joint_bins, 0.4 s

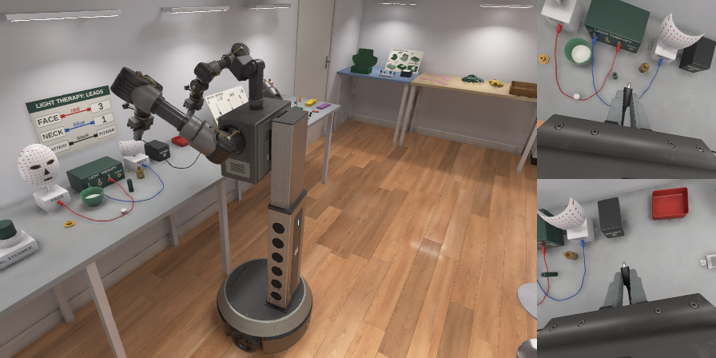R joints 130 23 -115 113 -69 4 1, 566 -179 298, 45 -3 -89, -6 -100 0, 13. L joints 132 23 -121 108 -61 7 -11, 591 181 302, 44 -3 -90, -6 -100 0, 13. Torso joints 742. Base. Camera -596 1225 909, 37 -79 -49, -90 -44 1

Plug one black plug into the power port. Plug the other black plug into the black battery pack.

94 105 112 88 144 110 123 0 92 110 113 82 153 118 96 1 128 128 128 128
